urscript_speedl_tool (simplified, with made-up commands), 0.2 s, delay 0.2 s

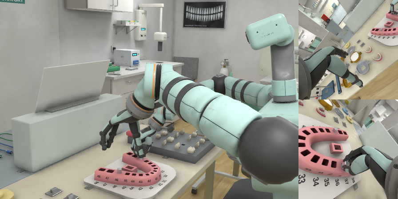R -18 494 1157, -1 100 -2, -98 -1 -18, 8, tips 12 29 104, 21 50 105, 5 50 104. L -55 289 705, 0 100 0, 86 0 -52, 81, tips 13 10 103, 18 -89 104, 3 -90 105. Base. Camera 556, 1 23 97, 100 -2 0

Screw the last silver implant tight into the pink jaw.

right: speedl(in_tool([0.001, 0.003, -0.006, -0.01, 0.01, 2.09]), a=5)
right: rq_move(255)
right: set_thumb([-0.006, -0.055, 0.028])
right: set_index([0.004, 0.027, 0.011])
right: set_middle([0.003, 0.025, 0.010])
left: speedl(in_tool([0.000, 0.002, -0.001, 0.00, 0.00, 0.00]), a=5)
left: rq_move(0)
left: set_thumb([0.000, 0.000, 0.000])
left: set_index([0.000, 0.000, 0.000])
left: set_middle([0.000, 0.000, 0.000])
set_base([0.000, 0.000, 0.00])
